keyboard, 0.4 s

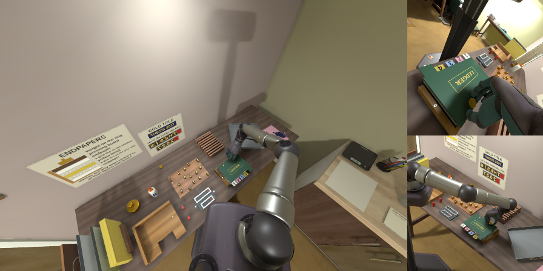R 225 887 493, 0 100 0, -57 0 -82, 31, tips 15 24 124, 22 71 126, 4 70 125, -13 69 122, -28 71 109. Base. Camera 973, 0 79 61, 100 0 0

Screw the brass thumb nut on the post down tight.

> r1 w2 q47 index 0 -1 0
